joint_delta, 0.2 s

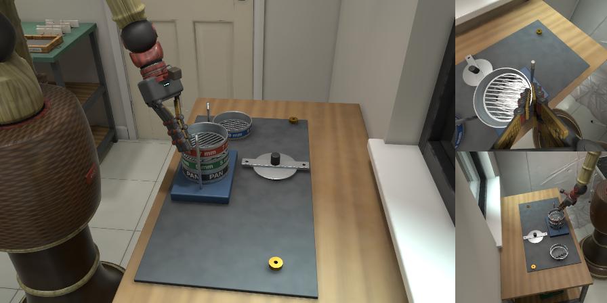R joints -16 0 42 122 -96 24 -36, 466 9 154, 39 -31 -87, -58 -81 3, 2. Torso joints 289. Base. Camera 696 -813 709, -12 81 -57, 99 13 -3

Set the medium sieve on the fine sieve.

R499502518487486501516524
